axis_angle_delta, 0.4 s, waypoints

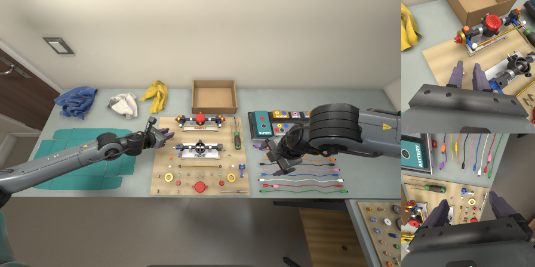R 354 -262 223, 0 0 -100, -94 -33 0, 94. L 521 156 101, 55 -46 -70, -63 -78 2, 26. Base. Head 0 66. Camera 219 0 769, 41 0 -91, 0 -100 0

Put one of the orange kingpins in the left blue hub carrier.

right position: 0.0 0.0 0.0
left position: 0.9 0.3 -2.5; rotation: -0.57 -0.82 -0.10 10.9
base: 0.0 0.0 0.0
